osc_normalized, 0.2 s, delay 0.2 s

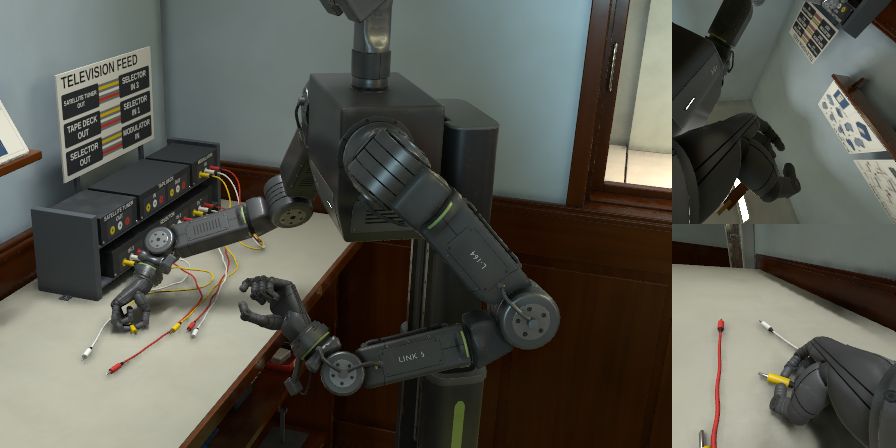R 461 -306 -2, -11 53 -84, 98 20 0, 1, tips 15 28 90, 16 47 91, 5 37 55, -8 34 49, -18 34 45. L 286 156 291, 91 3 41, 17 89 -43, 11, tips 14 -23 91, 14 -56 92, 6 -37 63, -8 -34 56, -18 -33 50. Base. Camera 421 1407 892, -21 -91 -36, -98 21 3

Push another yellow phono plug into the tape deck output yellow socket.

[-0.007, -0.010, 0.093, 0.000, 0.000, 0.000, 0.99, -0.002, -0.011, 0.002, 0.000, 0.000, 0.000, 0.000, -0.002, 0.007, 0.000, 0.005, 0.007, -0.006, -0.002, 0.003, 0.000, 0.000, 0.000, 0.000, 0.000, 0.000, 0.74, 0.000, 0.000, 0.000, 0.000, 0.000, 0.000, 0.000, 0.000, 0.000, 0.000, 0.000, 0.000, 0.000, 0.000, 0.000, 0.000, 0.000, 0.000]
